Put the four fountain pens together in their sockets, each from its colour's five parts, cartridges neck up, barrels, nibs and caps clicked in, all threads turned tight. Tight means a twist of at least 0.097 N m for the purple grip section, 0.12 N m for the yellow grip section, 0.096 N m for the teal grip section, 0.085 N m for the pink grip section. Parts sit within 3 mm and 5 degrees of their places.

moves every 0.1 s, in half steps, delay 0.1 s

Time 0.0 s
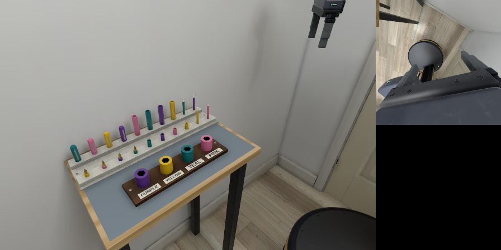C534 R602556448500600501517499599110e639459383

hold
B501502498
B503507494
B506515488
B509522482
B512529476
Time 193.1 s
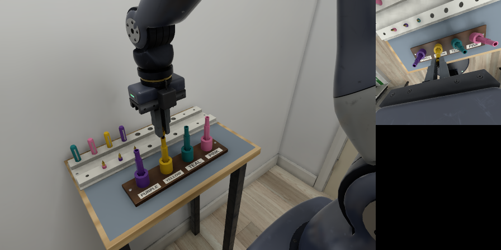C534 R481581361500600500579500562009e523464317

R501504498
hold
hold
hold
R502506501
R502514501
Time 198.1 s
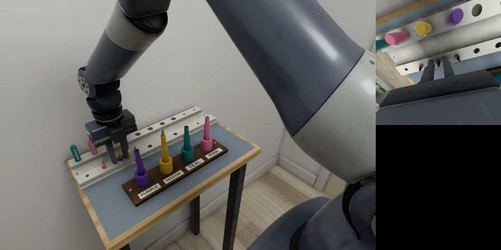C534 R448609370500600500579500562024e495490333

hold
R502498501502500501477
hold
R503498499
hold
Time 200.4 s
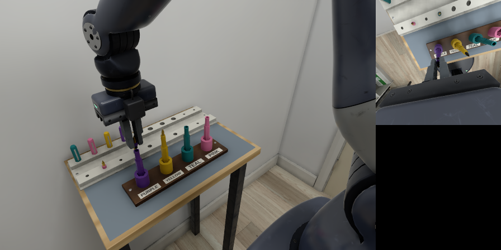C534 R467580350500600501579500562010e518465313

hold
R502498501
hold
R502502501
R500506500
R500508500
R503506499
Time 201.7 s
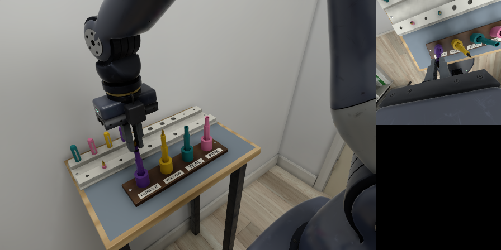C534 R467582350500600501579500562010e517466314

R503518499
R503516499
R503518499498500499500
hold
R503510499
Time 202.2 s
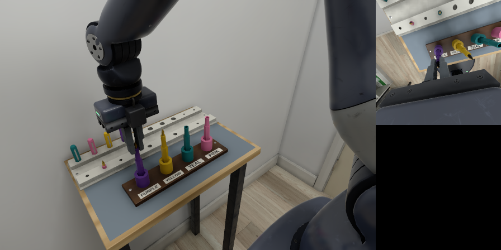C534 R467584350499600501579500562010e515466315

R503502499
R503498499
R503496499
R503494499
hold
hold
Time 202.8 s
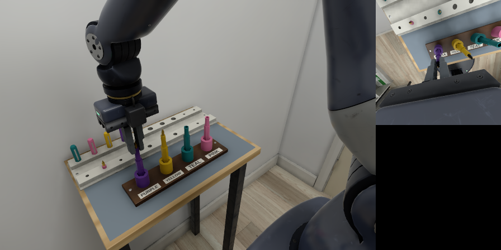C534 R467584350500600500579500562010e516466315

R502496501500500500514
R502498501
hold
hold
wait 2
R501484498
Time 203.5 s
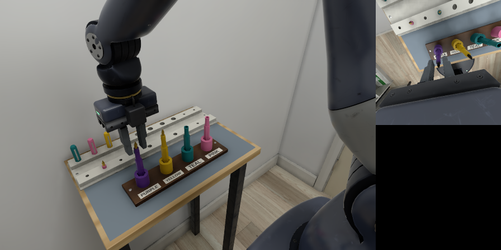C534 R467584350500600500579500562024e516466315

R500464500
R499446502
R491446504
R468484515
R443532527
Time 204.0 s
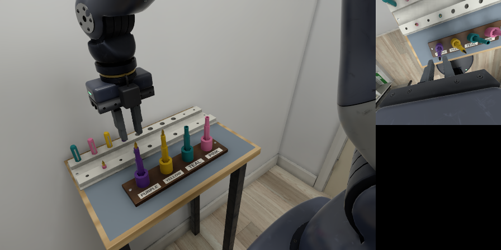C534 R465573351500600500579500562024e520464312

R433558531
R434562529
R439562527
R444564526
R453558521
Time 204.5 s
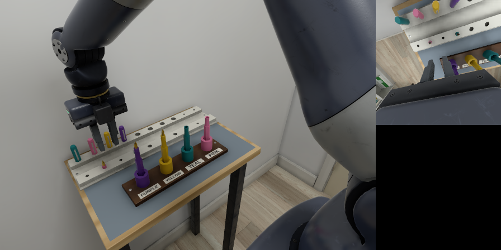C534 R447589359500600500579500562024e503476321

R464550518
R478538511
R491526504
R497512501
hold
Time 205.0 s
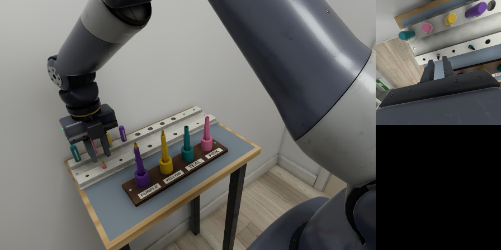C534 R439601363500600500579500562024e493487327

hold
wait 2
R504516500
R504534500
R502536501
R502526501
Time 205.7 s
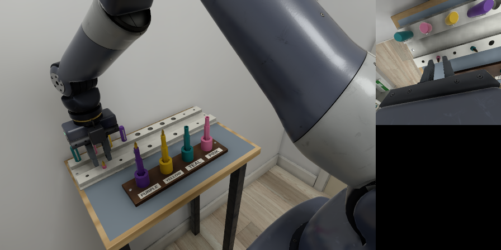C534 R439605363500600500579500562024e492490328

R503514499
R503506499
hold
hold
R503498499500500500477
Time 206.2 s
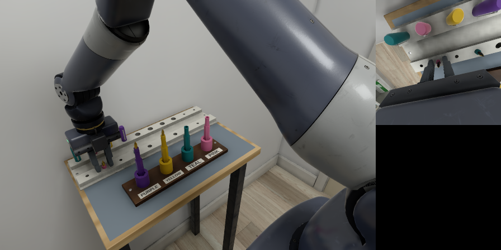C534 R439609363500600500579500562024e490492329

hold
hold
hold
hold
hold
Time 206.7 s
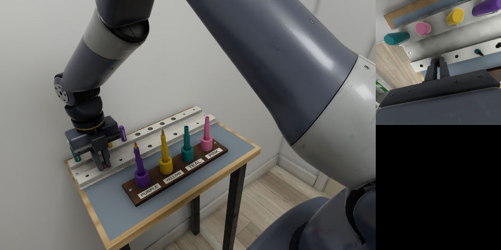C534 R439609363500600500579500562010e490492329

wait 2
R503480499
R508462502
R534450508
R561448517
R579450522
R587458524
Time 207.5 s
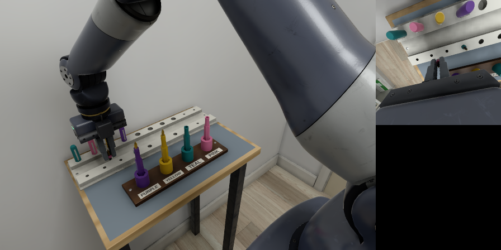C534 R446599365500600500579500562010e497484328

R593460525
R593464525
R593466525
R593468525
R593470525
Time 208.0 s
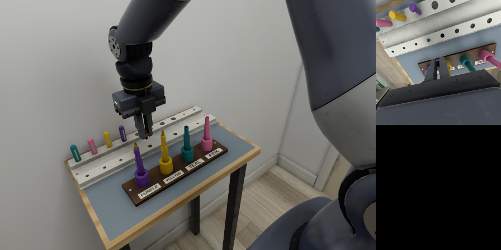C534 R471589372500600500579500562010e514473327

R594472528
R594474528
R593476525
R583480522
R569486519
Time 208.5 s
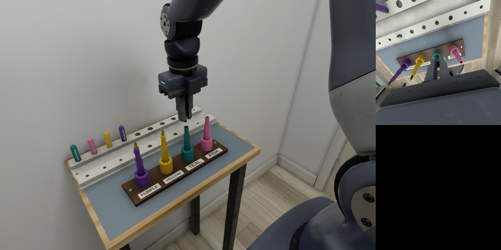C534 R496582379500600500579500562010e529466326

R551494515
R534500508
R516502504
hold
hold
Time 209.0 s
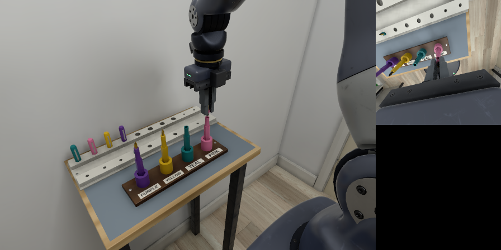C534 R509580382500600500579500562010e534465326

R501500498
hold
R502502501
R500504500
R501506498498500499500
R501508498
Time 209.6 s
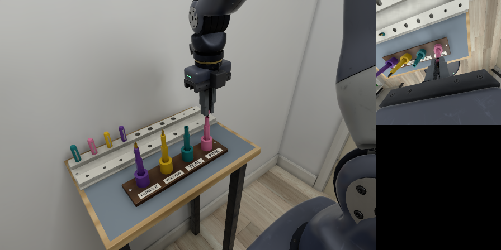C534 R509581382500600500579500562010e534465326

R501506498
R501502498
hold
hold
R503506499
R502514501
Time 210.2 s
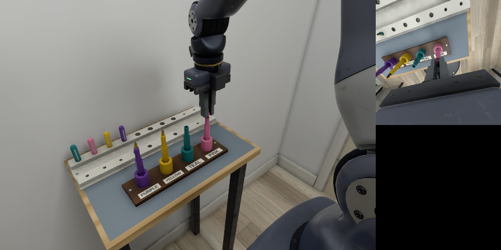C534 R509583382501600499579500562010e534465327

R500518500
R500518500
R501522498
hold
R504510497
